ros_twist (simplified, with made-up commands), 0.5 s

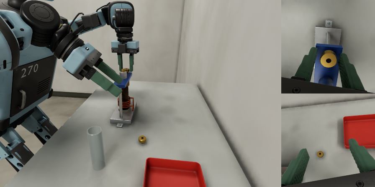R 526 -259 1101, 73 14 -67, 18 -98 0, 70. L 485 68 1049, 1 1 -100, 99 -14 1, 38. Base. Camera 628 -630 1251, -10 90 -42, 99 11 1

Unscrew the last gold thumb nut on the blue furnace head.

right_twist: {linear: {x: 0.000, y: 0.000, z: 0.000}, angular: {x: 0.00, y: 0.00, z: 0.00}}
right_gripper: {position: 0.070}
left_twist: {linear: {x: 0.001, y: -0.001, z: 0.000}, angular: {x: 0.01, y: 0.01, z: -1.01}}
left_gripper: {position: 0.038}
cmd_vel: {linear: {x: 0.000, y: 0.000}, angular: {z: 0.000}}
